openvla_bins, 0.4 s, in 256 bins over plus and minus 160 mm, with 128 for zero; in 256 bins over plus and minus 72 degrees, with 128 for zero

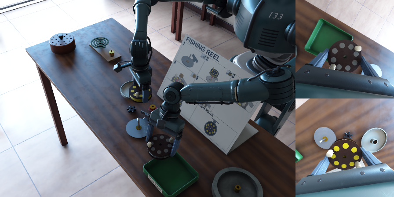R -29 -27 1233, 0 72 69, -39 -64 66, 93. L 46 163 1069, -19 87 45, -80 -40 44, 93. Base. Camera 949, 0 -72 -69

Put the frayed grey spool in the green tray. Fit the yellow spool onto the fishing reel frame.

123 172 86 128 131 131 193 148 159 105 125 110 113 194 128 128 128
